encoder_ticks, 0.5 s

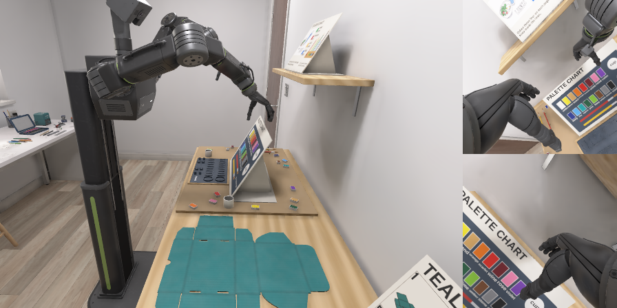R joints 114 17 -119 90 79 -55 73, 593 -13 321, -3 0 -100, 99 12 -3, 75, tips 13 -5 104, 18 83 105, 3 84 105, -10 84 102, -24 84 88. L joints -16 138 36 125 99 -54 67, 455 183 460, 0 0 -100, -100 0 0, 81, tips 13 10 103, 18 -89 104, 3 -90 105, -11 -90 102, -24 -88 86. Torso joints 866. Base. Camera 477 -1075 563, 0 93 -36, 100 1 3
3348,2236,697,3069,2943,1426,2884,75,13,-5,104,18,83,105,3,84,105,-10,84,102,-24,84,88,1866,3617,2459,3471,3178,1435,2810,81,13,10,103,18,-89,104,3,-90,105,-11,-90,102,-24,-88,86,866,0,0,2048

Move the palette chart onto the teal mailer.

3207,2087,782,2681,3118,1395,2539,53,13,7,105,18,72,106,3,72,105,-10,72,102,-23,72,92,1868,3616,2460,3473,3179,1434,2811,81,13,10,103,18,-89,104,3,-90,105,-11,-90,102,-24,-88,86,866,0,0,2048
